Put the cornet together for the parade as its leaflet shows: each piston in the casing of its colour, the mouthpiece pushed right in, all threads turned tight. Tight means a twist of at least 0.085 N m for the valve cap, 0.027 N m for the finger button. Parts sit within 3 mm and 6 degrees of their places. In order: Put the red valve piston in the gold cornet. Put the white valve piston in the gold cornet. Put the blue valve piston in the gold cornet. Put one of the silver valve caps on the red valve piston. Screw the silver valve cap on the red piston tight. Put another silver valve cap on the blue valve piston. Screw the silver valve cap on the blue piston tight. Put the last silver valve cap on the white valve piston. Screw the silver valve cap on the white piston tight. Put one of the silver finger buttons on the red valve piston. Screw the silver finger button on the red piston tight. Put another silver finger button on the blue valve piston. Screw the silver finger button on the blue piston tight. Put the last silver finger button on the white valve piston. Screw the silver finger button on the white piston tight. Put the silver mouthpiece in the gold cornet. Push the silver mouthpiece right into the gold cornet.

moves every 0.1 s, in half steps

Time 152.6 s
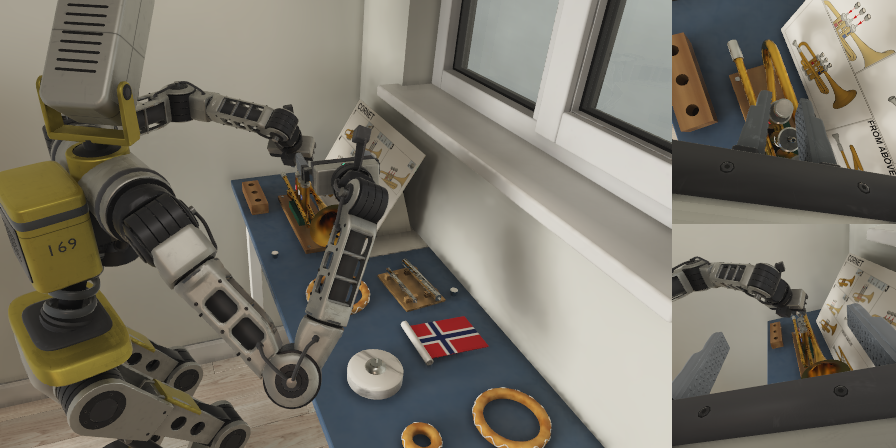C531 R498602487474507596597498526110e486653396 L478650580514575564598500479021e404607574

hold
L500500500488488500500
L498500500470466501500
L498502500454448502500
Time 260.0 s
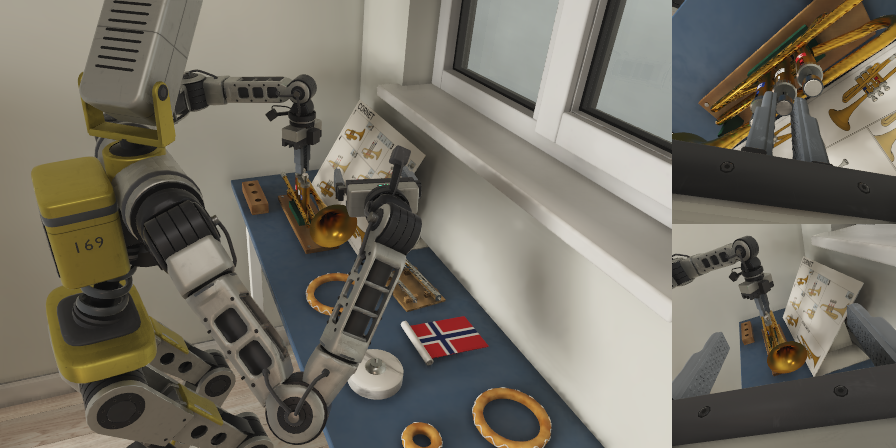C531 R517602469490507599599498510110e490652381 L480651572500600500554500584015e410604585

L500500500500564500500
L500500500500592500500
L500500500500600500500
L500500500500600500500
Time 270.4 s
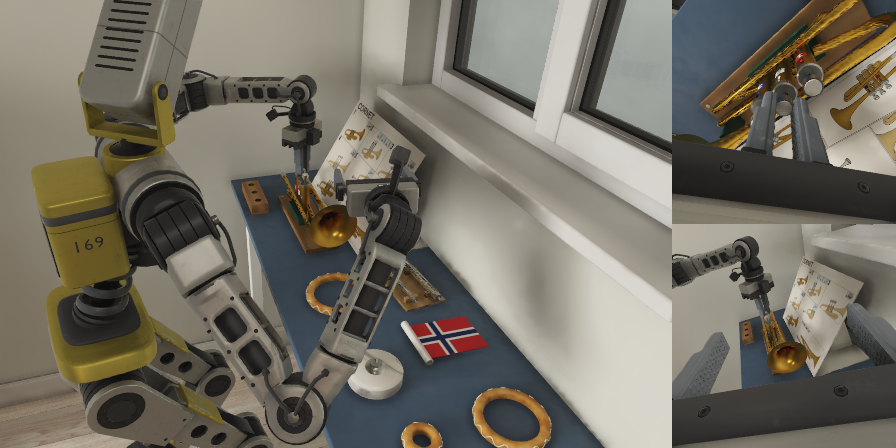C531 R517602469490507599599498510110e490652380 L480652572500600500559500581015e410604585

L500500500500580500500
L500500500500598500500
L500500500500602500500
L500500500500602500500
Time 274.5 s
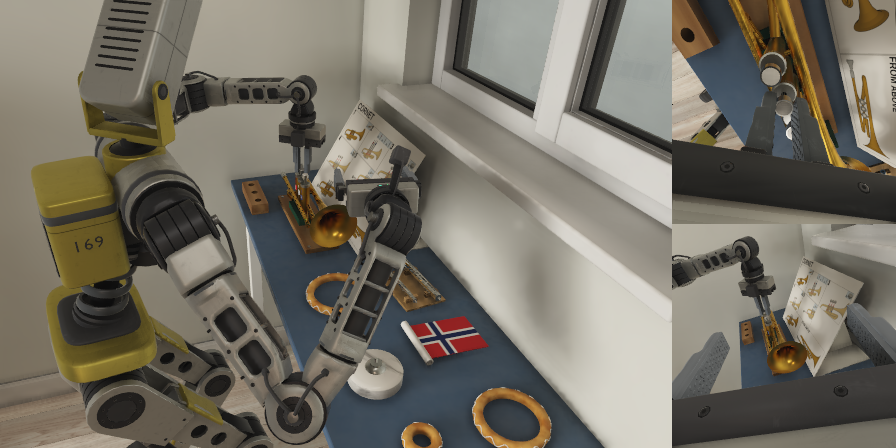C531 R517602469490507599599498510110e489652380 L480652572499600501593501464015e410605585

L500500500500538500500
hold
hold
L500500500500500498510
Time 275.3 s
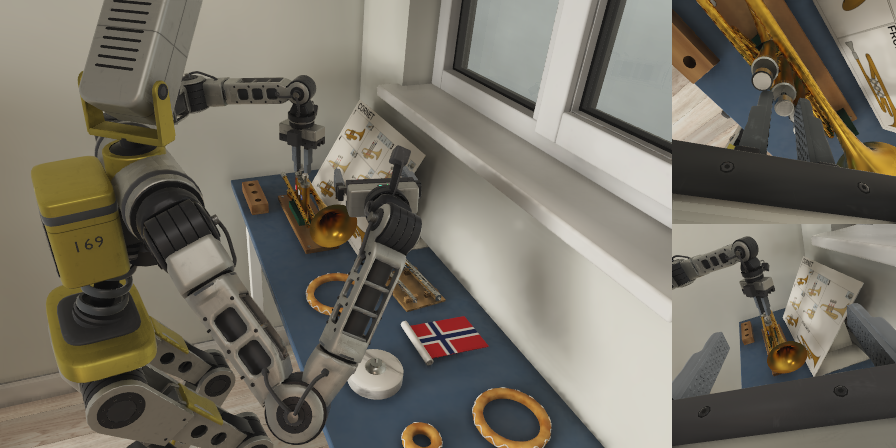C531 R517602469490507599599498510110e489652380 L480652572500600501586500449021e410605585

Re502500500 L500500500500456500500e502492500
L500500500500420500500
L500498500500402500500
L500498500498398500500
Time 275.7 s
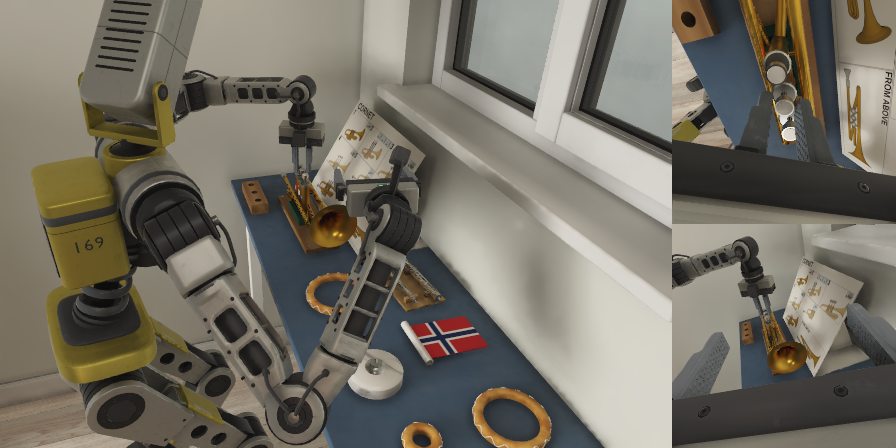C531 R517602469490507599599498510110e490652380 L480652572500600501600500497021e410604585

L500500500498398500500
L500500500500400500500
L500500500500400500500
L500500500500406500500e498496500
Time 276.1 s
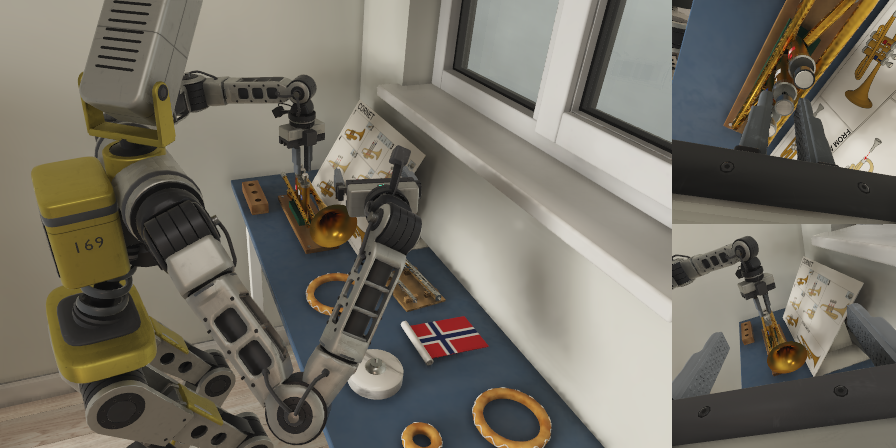C531 R517602469490507599599498510110e490652380 L480652572500600500574500567021e410605585

L500500500500440500500
hold
hold
hold
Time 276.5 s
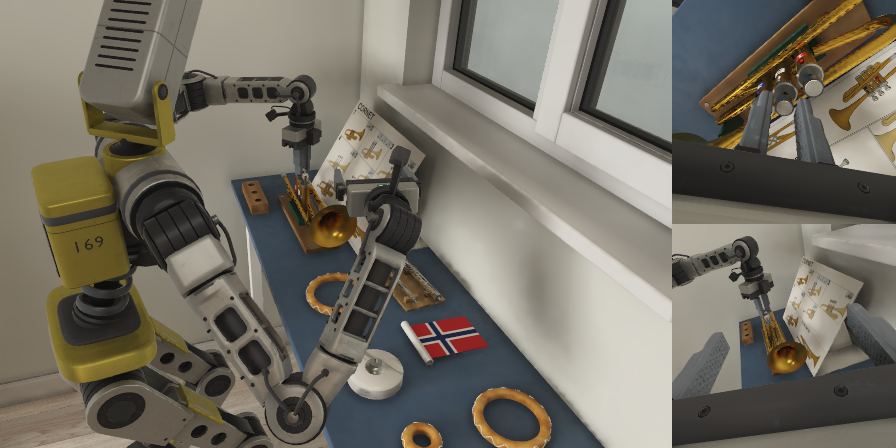C531 R517602469490507599599498510110e489652380 L480652572500600500554500584021e410604585

L500500500500500500478
hold
hold
hold
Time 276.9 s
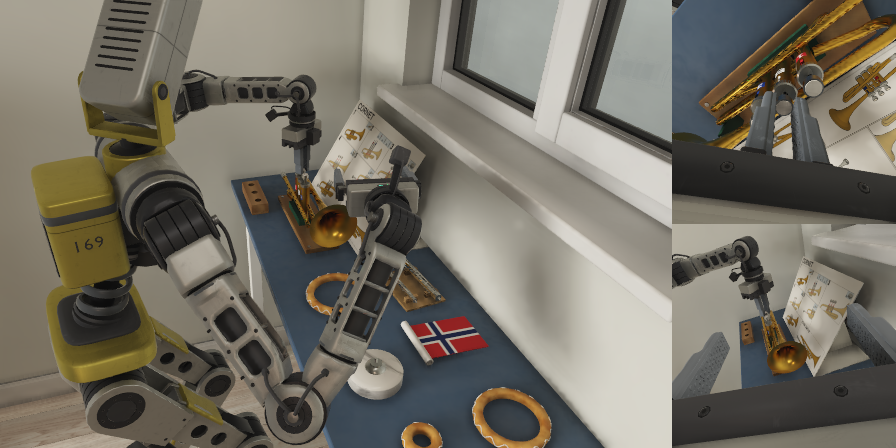C531 R517602469490507599599498510110e489652380 L480652572500600500554500584015e410604585

L500500500500522500500
L500500500500564500500
L500500500500592502500
L500500500500600500500
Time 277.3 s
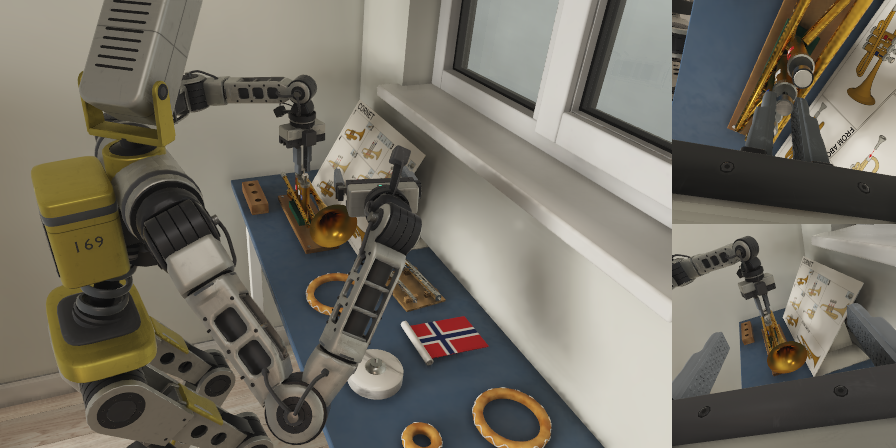C531 R517602469490507599599498510110e490652380 L480652572499600500588501548015e410604585

L500500500500602500500
L500500500500602500500
L500500500500600500500
Re502500500 L500500500500600500500e498494500
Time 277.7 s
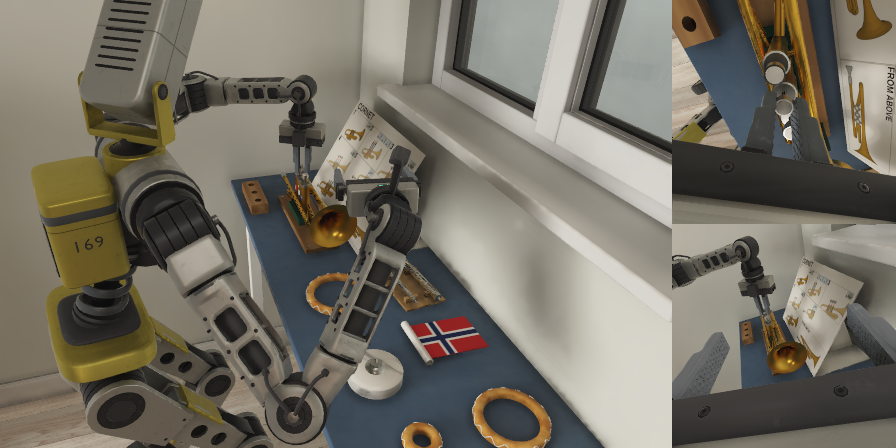C531 R517602469490507599599498510110e490652380 L480652572499600500596501473015e410605585

L500500500500578498500
L502500500500538498500
hold
hold
hold
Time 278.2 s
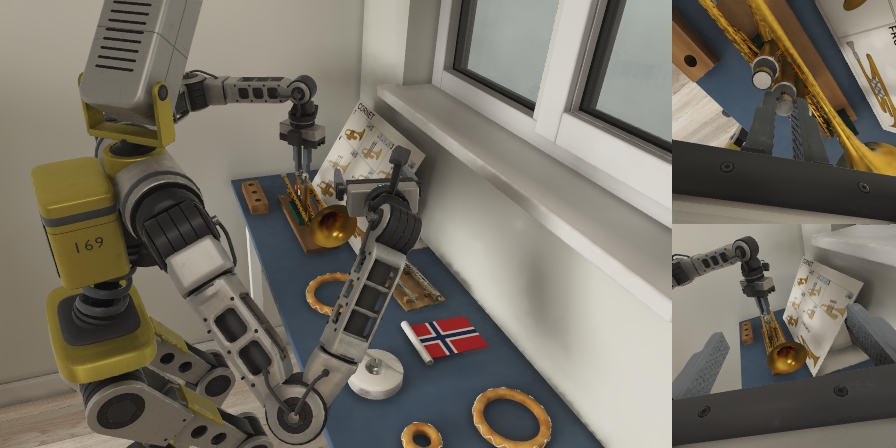C531 R517602469490507599599498510110e490652380 L480652572499600501586501449015e410604585

L500500500500500500510
L500500500500500500506
hold
hold
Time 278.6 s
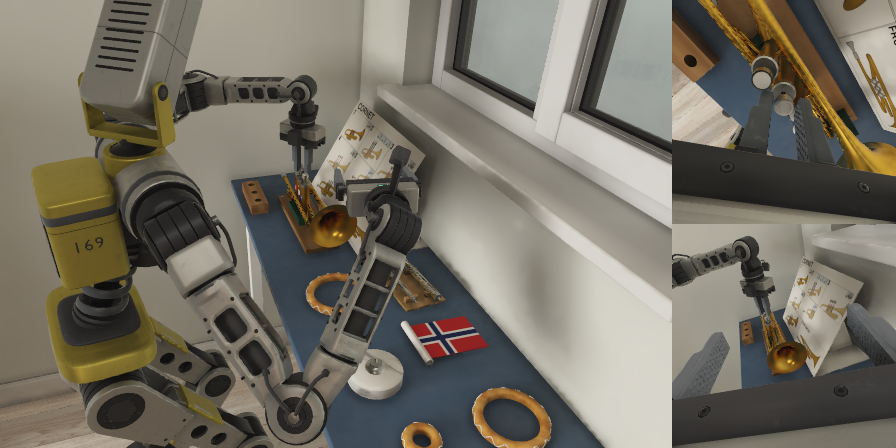C531 R517602469490507599599498510110e490652380 L480652572499600501586501449021e410604585

L500500500500480498500
L500502500500442498500
L500502502500416500500
L500500500500408500500
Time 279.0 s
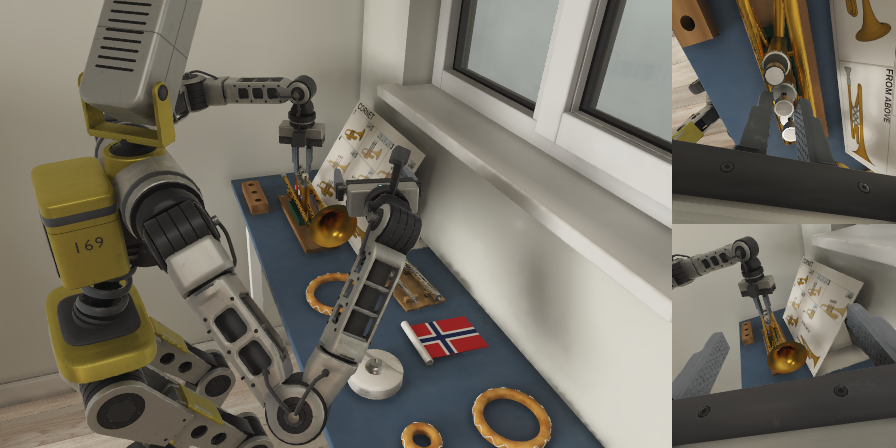C531 R517602469490507599599498510110e490652380 L480652572500600500600500493021e410604585

L500498500500408500500
L500500500500406500500
L500500500500406500500
Re502500500 L500500500498408500500e500494500
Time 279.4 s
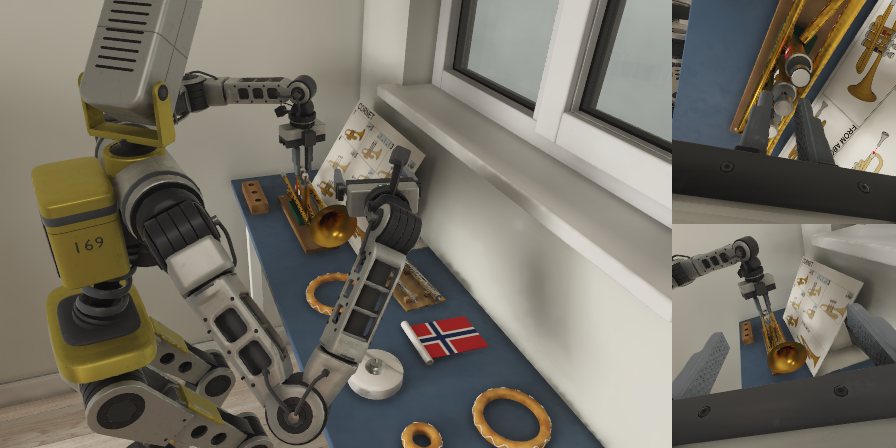C531 R517602469490507599599498510110e490652380 L480652572500600500581500559021e410605585

L500500500498428500500
L500500500500466500500
hold
L500500500500500500500
hold
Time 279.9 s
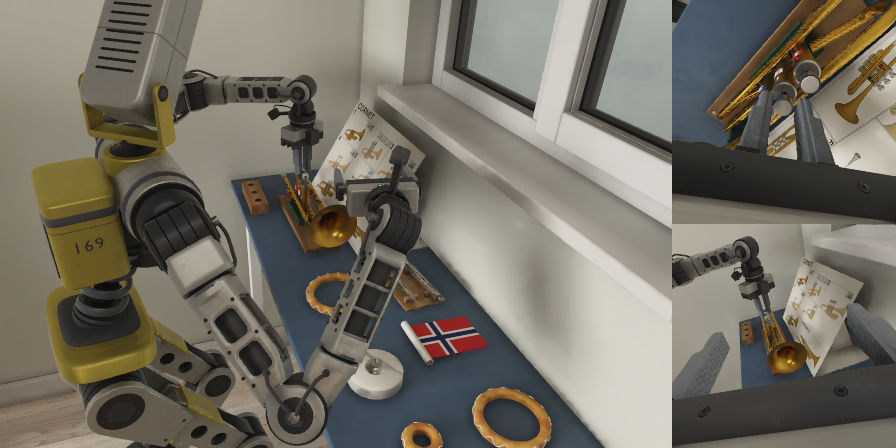C531 R517602469490507599599498510110e490652380 L480652572500600500564500577021e410604585

L500500500500500500478
hold
hold
hold
L500500500500522500500
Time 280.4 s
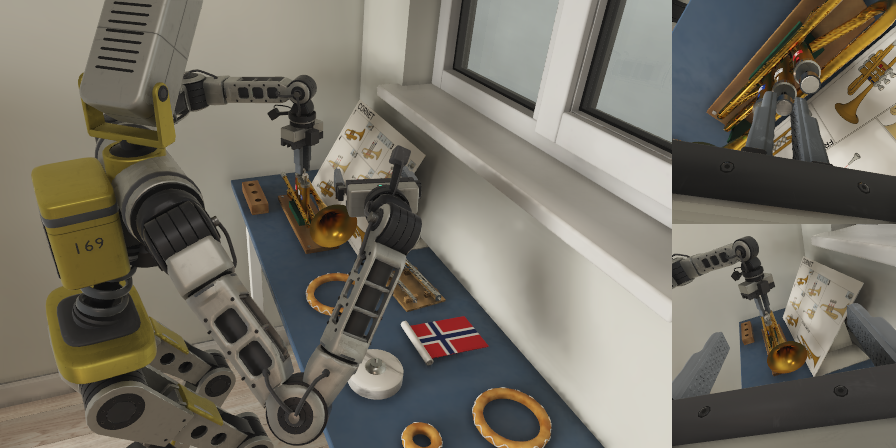C531 R517602469490507599599498510110e490652380 L480652572500600500564500577015e410604585

L500500500500558500500
L500500500500584500500
L500500500500592500500
L500500500500592500500
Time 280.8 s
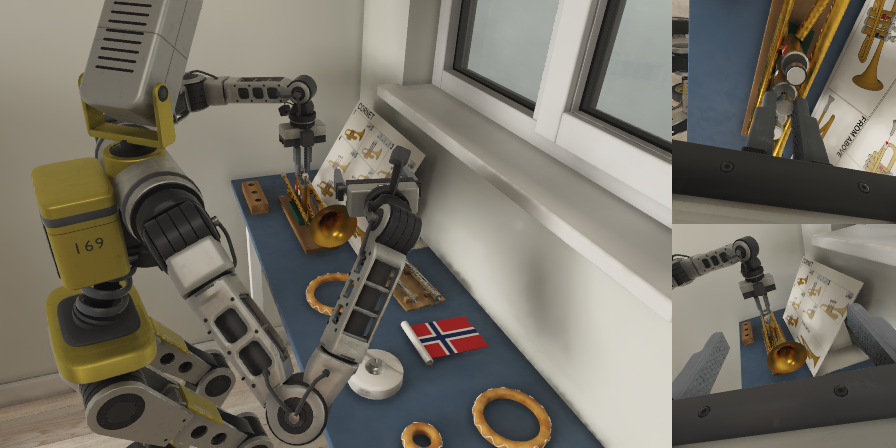C531 R517602469490507599599498510110e490652380 L480652572500600500592500540015e410604585

L500500500500592500500
L500500500500592500500
L500500500500594500500
L500500500500572500500
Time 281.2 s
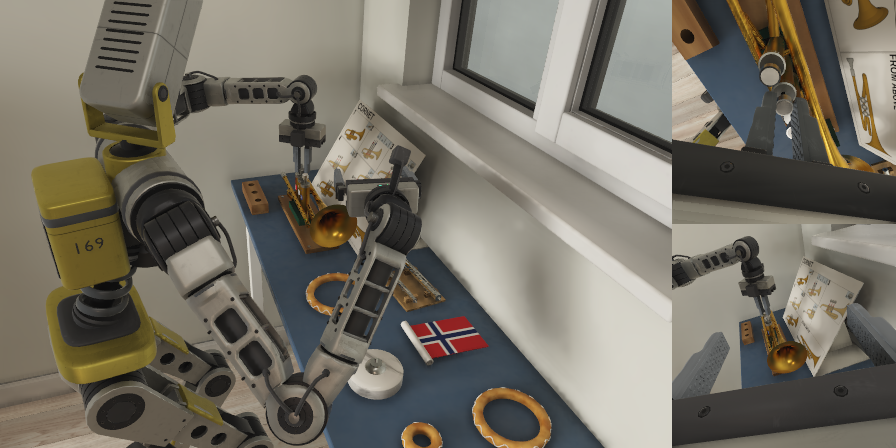C531 R517602469490507599599498510110e490652380 L480652572499600500593501463015e410605585

L500500500500534498500
hold
hold
L500500500500500500500
L500500500500500500510
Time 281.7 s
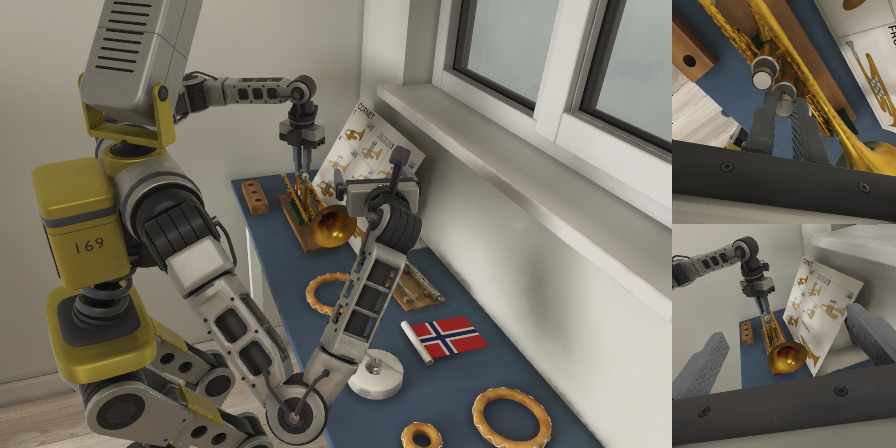C531 R517602469490507599599498510110e490652380 L480652572500600500586500449015e410605585

L500500500500500500507
hold
hold
L500500500500478500500
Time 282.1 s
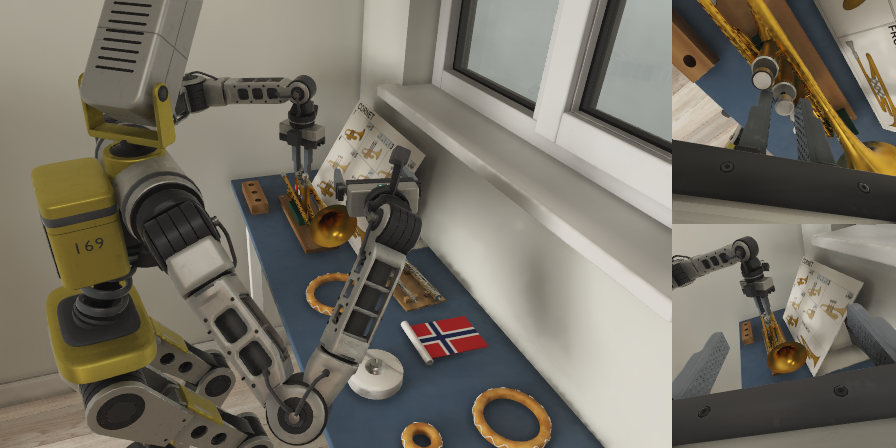C531 R517602469490507599599498510110e490652380 L480652572500600500586500449022e410605585

L500500500500442500500e498494500
L500500500500416500500
L500500500500408500500
L500502500500408500500
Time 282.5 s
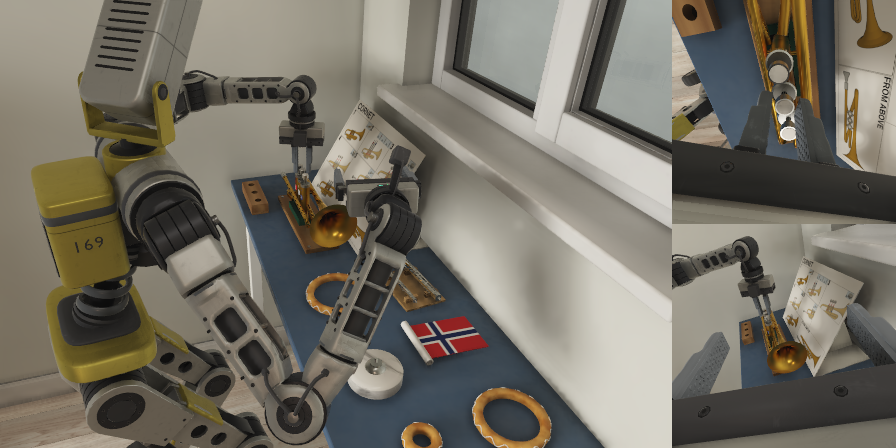C531 R517602469490507599599498510110e490652380 L480652572500600500600500502022e410604585

L500500502500408500500
L500500500500406500500
L500500500500406500500e502496500
Re505504503 L500500500500428500500
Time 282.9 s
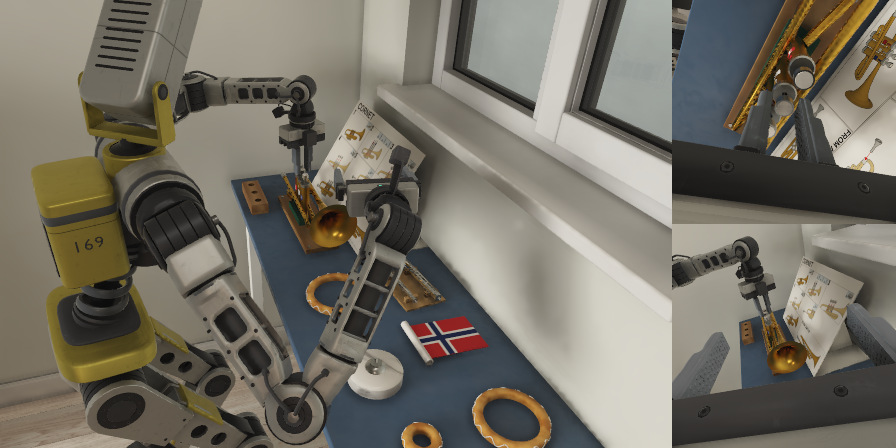C531 R517602469490507599599498510110e489652380 L480652572500600500581500559022e410604585

L500500500500466500500e500498500
hold
hold
hold
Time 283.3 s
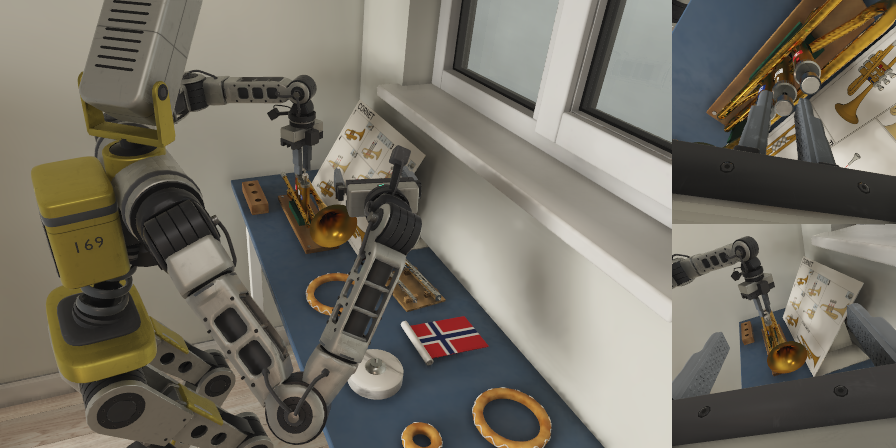C531 R517602469490507599599498510110e490652380 L480652572500600500564500577022e410604585

L500500500500500500478
hold
hold
hold
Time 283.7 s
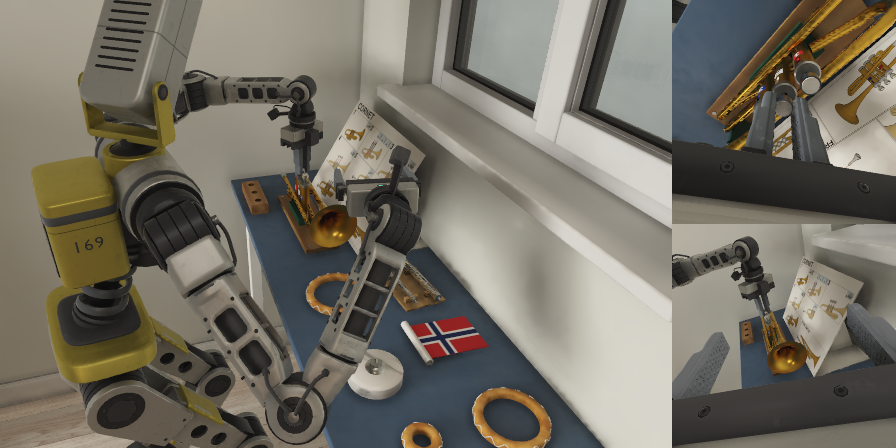C531 R517602469490507599599498510110e490652380 L480652572500600500564500577015e410604585

L500500500500522500500
L500500500500558500500
L500500500500584500500
L500500500500592500500
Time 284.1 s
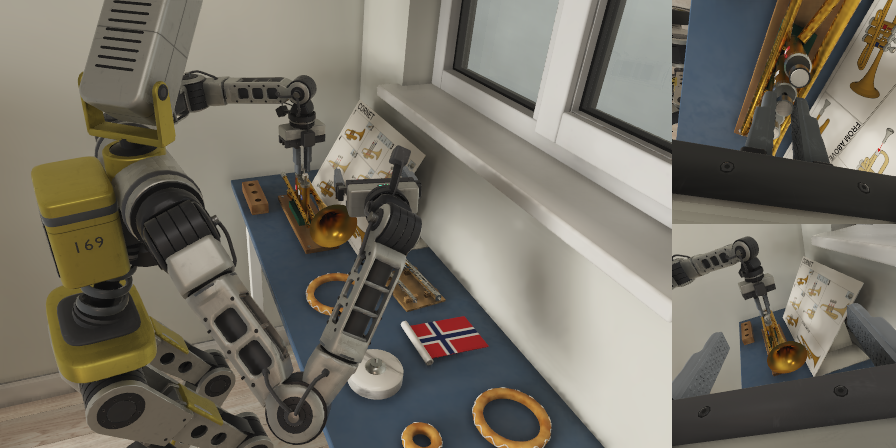C531 R517602469490507599599498510110e490652380 L480652572500600500592500540015e410605585

L500500500500592500500
L500500500500592500500
L500500500500594500500
L500500500500594500500
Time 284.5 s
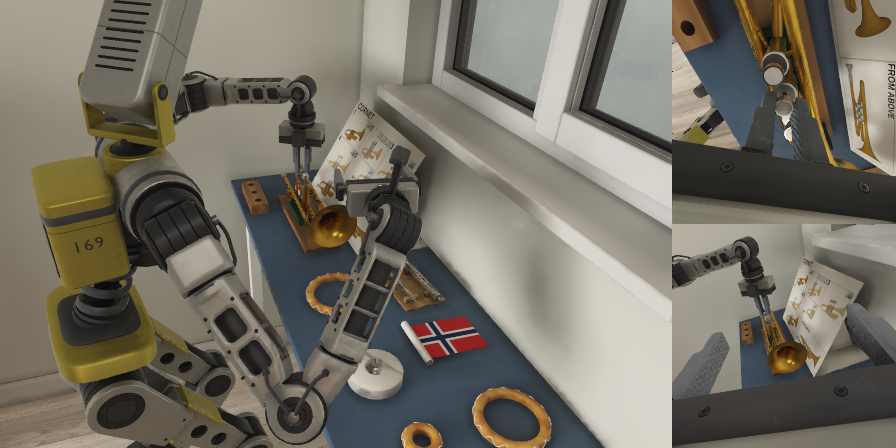C531 R517602469490507599599498510110e490652380 L480652572500600500596501471015e410605585

Re502500500 L500500500500572500500e500494500
L500500500500534500500
hold
hold
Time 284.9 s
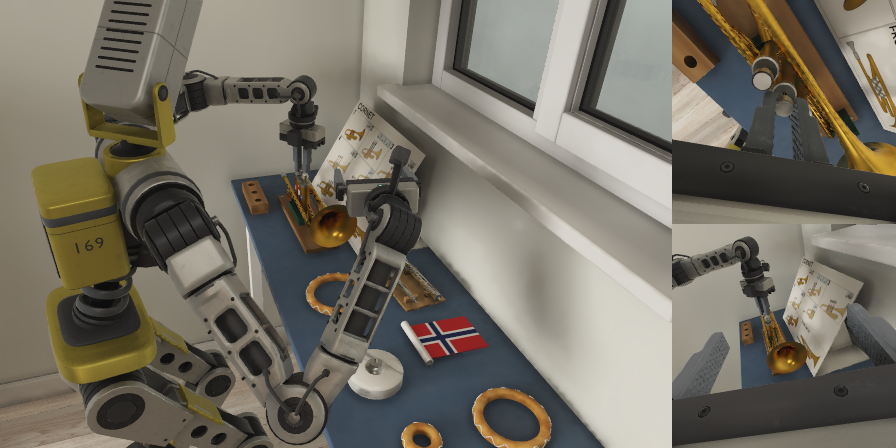C531 R517602469490507599599498510110e490652380 L480652572499600501586501449015e410604585

L500500500500500500510
L500500500500500500506
hold
hold
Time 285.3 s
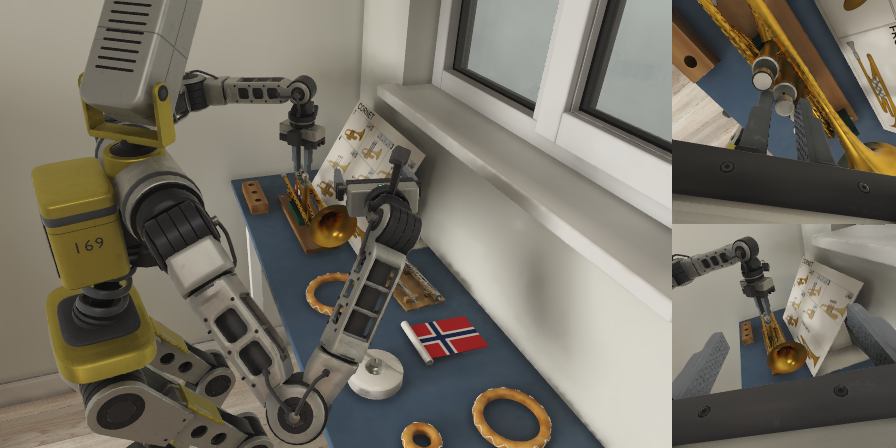C531 R517602469490507599599498510110e490652380 L480652572499600501586501449021e410604585

L502500500500492500500
L500500500500460500500
L500500500500426500500
L500500500500410500500
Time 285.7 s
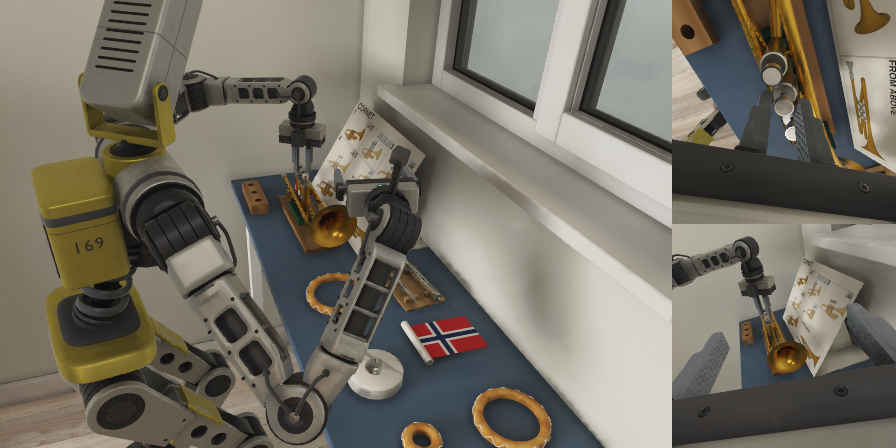C531 R517602469490507599599498510110e490652380 L480652572499600500599501484021e410604585

L500500500500408500500
L500500500500408500500
L500500500500408500500
L500500500500408500500
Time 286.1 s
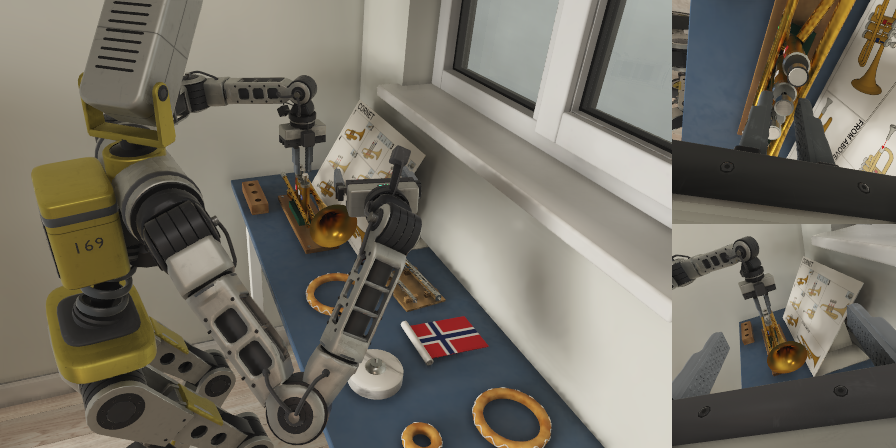C531 R517602469490507599599498510110e490652380 L480652572499600500586501552021e410605585

L500500500500414500500e498494500
L500500500500446500500
L500498500500480500500
L500500500
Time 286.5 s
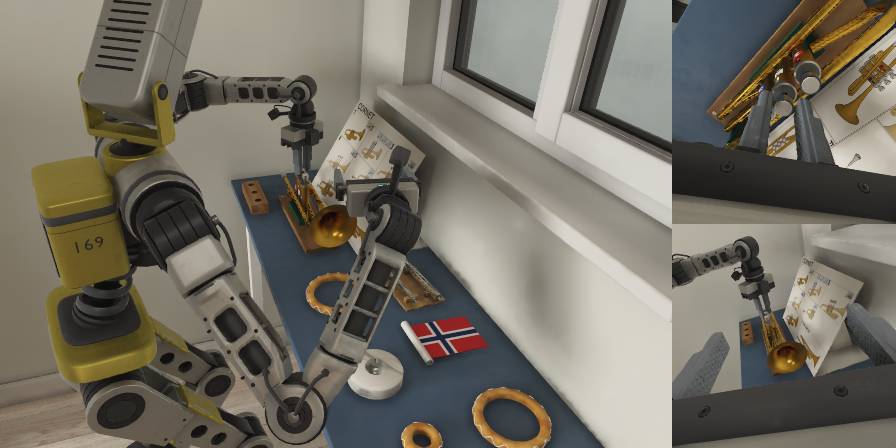C531 R517602469490507599599498510110e490652380 L480652572499600500564501577021e410604585

hold
L500500500500502500478
hold
hold
hold
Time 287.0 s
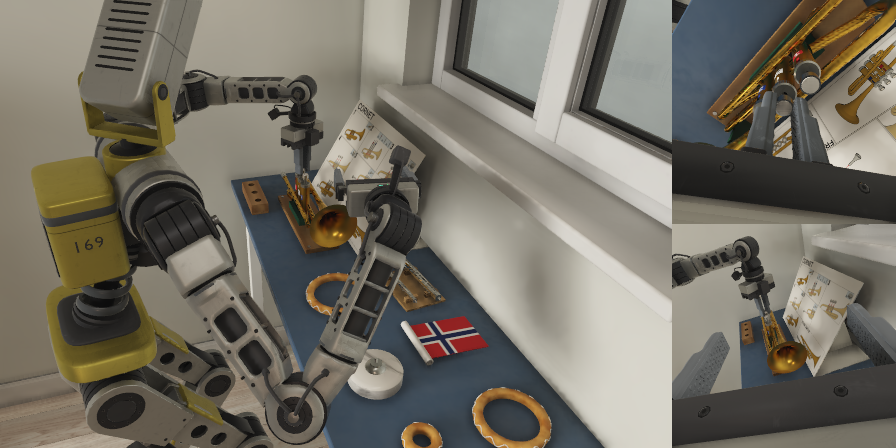C531 R517602469490507599599498510110e490652380 L480652572499600500564501576015e410604585

L500500500500506500500
L500500500500544500500
L500500500500584500500
L500500500500602500500
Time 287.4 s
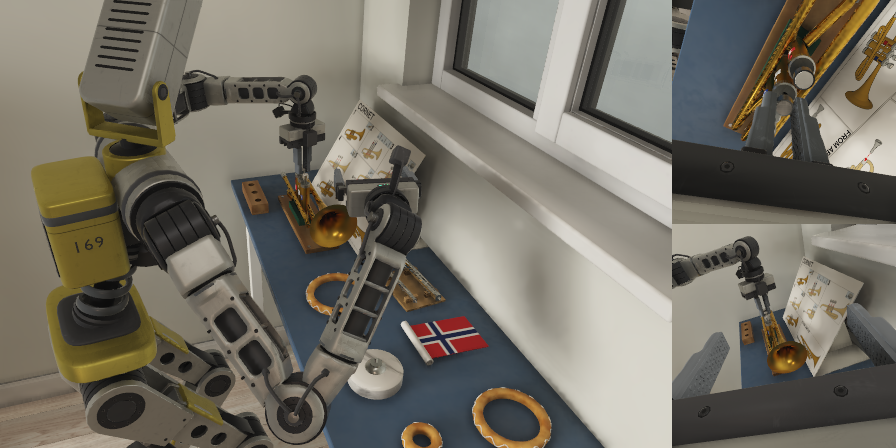C531 R517602469490507599599498510110e490652380 L480652572499600500586501552015e410604585

L500500500500604500500
L500500500500606500500
L500500500500598498500
L500500500500562498500
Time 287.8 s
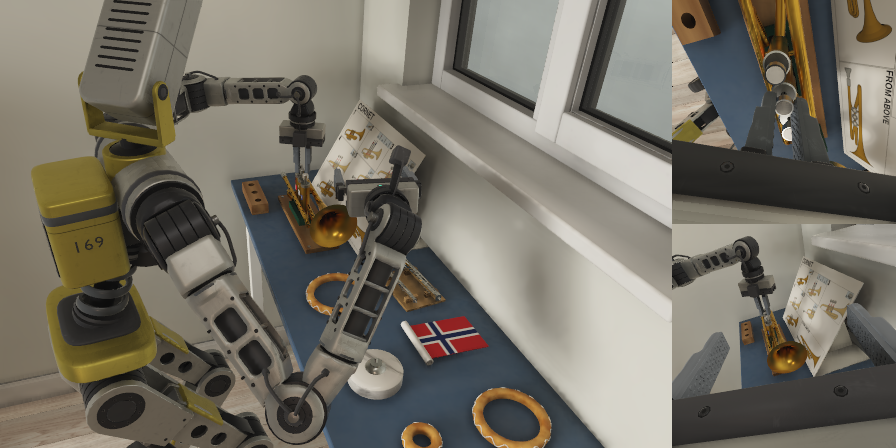C531 R517602469490507599599498510110e490652380 L480652572500600500598500478016e410605585

L500500500500524500500
hold
hold
L500500500500500500510
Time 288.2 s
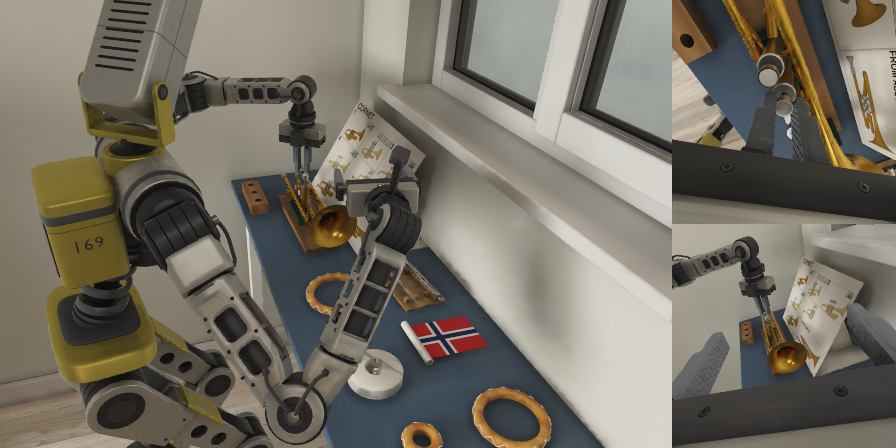C531 R517602469490507599599498510110e490652380 L480652572500600500595500468015e410605585

L500500500500500500507
hold
hold
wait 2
L500500500500500500478
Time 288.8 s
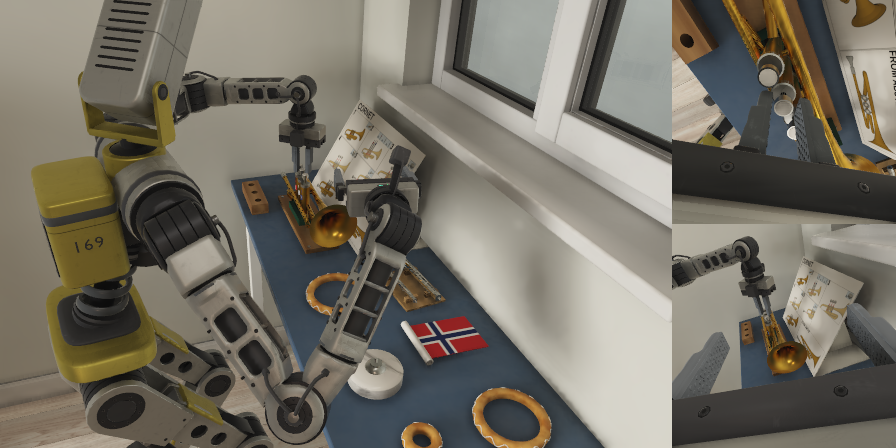C531 R517602469490507599599498510110e490652380 L480652572500600500595500468016e410605585

hold
hold
hold
L500500500500512500500
L500500500500534500500
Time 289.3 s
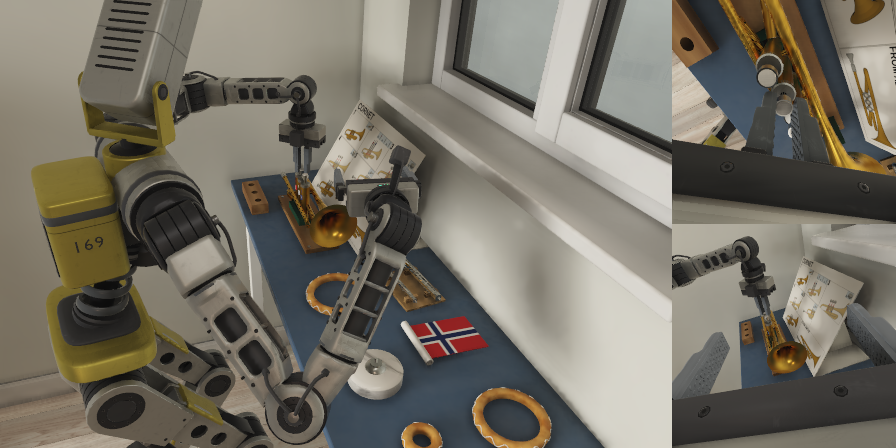C531 R517602469490507599599498510110e490652380 L480652572500600500592500461015e410605585

L500500500500538500500
hold
L500500500500496500500
L500500500500476500500
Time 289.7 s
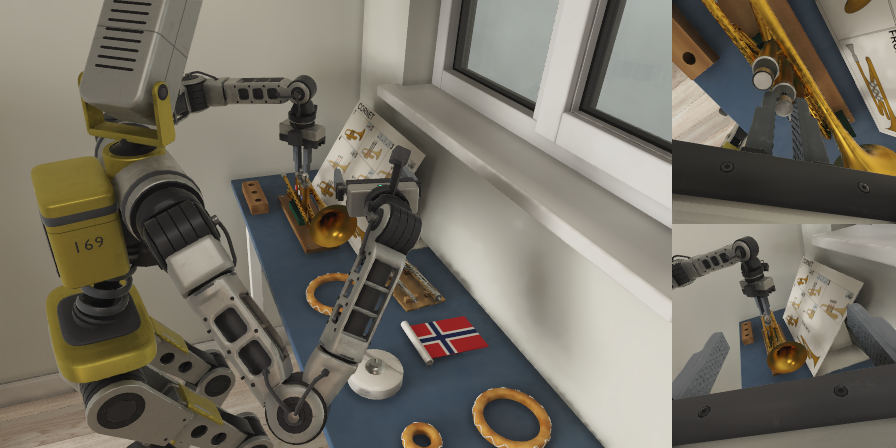C531 R517602469490507599599498510110e490652380 L480652572500600500588501452015e410605585

L500500500500472500500
hold
hold
hold
L500500500500500500512
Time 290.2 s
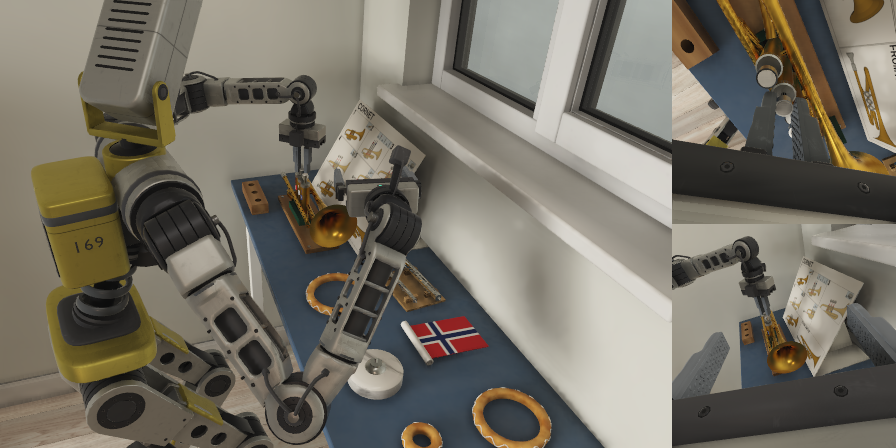C531 R517602469490507599599498510110e490652380 L480652572500600500593501463015e410605585

hold
hold
hold
L500486500
